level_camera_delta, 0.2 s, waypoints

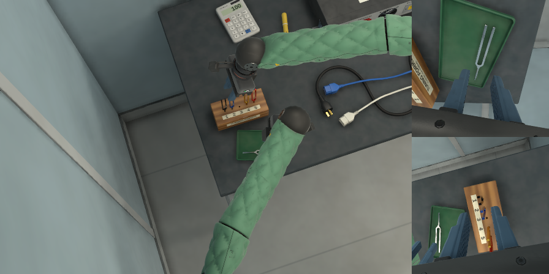R -59 1569 683, -32 94 -10, -29 0 96, 30. L 46 1681 550, -34 94 0, 1 0 -100, 30. Camera 1757, -8 94 33, 100 8 0

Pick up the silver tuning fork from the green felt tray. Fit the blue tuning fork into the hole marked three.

R500500500500500500500 L498510501500500500500
